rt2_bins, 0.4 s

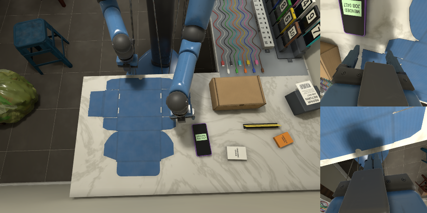R 324 -67 40, 0 0 -100, 15 -99 0, 7. L 517 245 48, -4 22 -98, 23 -95 -22, 80. Base. Camera 741 185 857, -30 -7 -95, -21 98 -1

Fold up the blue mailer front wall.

0 128 128 128 128 128 128 232 116 57 140 108 106 127 38 128 128 128
